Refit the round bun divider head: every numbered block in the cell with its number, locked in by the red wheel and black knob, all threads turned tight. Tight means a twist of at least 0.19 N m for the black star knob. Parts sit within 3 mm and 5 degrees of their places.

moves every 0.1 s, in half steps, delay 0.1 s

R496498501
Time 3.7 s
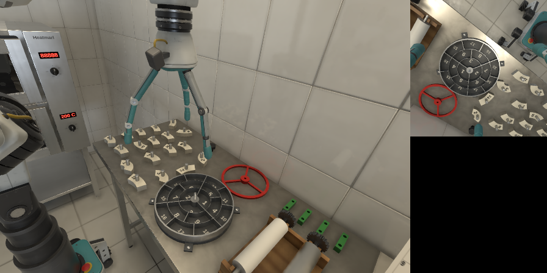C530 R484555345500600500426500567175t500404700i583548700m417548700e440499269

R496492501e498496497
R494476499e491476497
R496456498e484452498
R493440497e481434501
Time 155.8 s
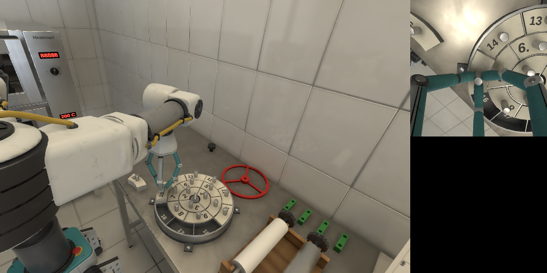C530 R472618367498600497588501452009t500488699i510505699m492505699e449533284

R497512499
R497512499
R497510499
R496506500i487492494
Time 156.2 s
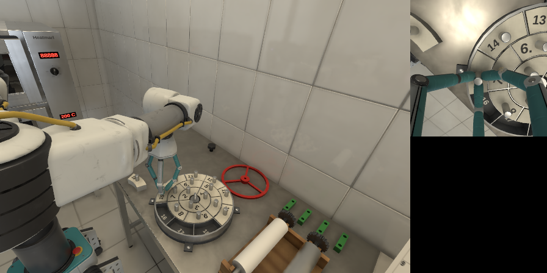C530 R472620367497600497588501452009t500488699i510505699m492505699e449533284

hold
hold
Rt500507497i491494496m509495496
R498496501t500502499i497498499m503498499
R498484501t500499500i501500500m499500500
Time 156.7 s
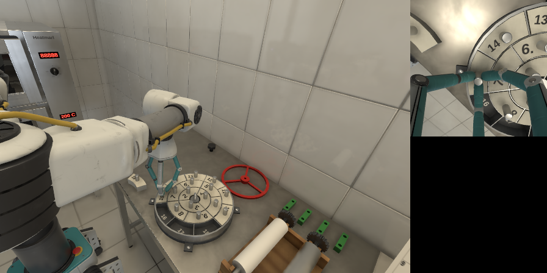C530 R471621367498600497588501452009t500488699i510506699m492505699e449533285

R497470502t500499500i501500500m499500500
R492452502500496500500t500498500i501501500m499501500
R483442507500492500500t500498500i502501500m498501500
R467450519500478500500t500494500i505503500m493504500
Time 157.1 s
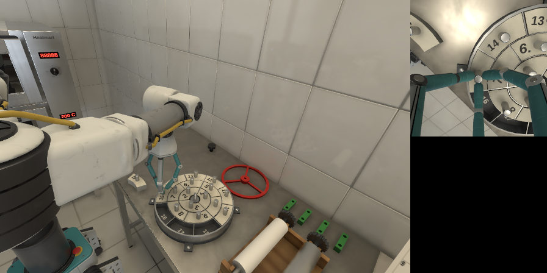C530 R471618367498600497588501452013t500486699i512506699m490506700e449533284

R446468535502462499500t500493500i507504500m491505500
R419484552503440498500
R399494566503426498500
R393504567503422498500t500499501
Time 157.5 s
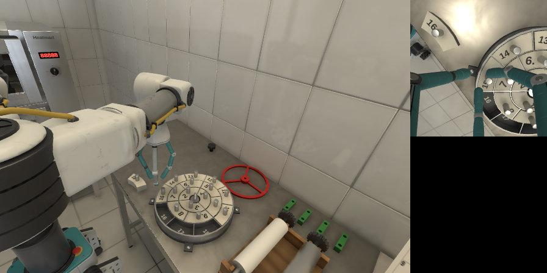C530 R464612372498600498595501469029t500479699i518510699m482511700e450533286

R400512563503426498500
R422520549503442501500
R444522534503460501500
R467516519503478501500
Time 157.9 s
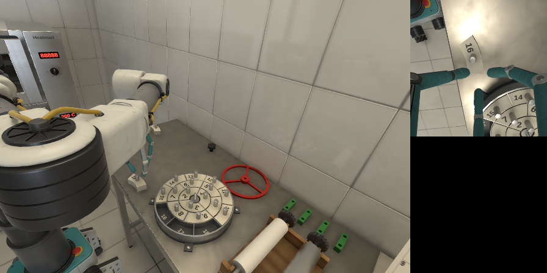C530 R449613382500600499599500510031t500478700i519511699m481511700e458537295

hold
hold
hold
hold
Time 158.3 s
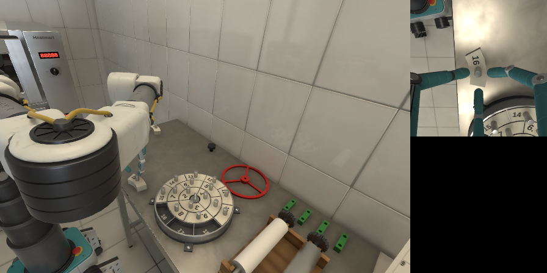C530 R445616384500600500598500520031t500478700i519511699m481511700e459538297

hold
hold
R497498499
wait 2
R497510499t500506500i496498501m505497500
R497522499
R497536499t500506500i496498500m505497500
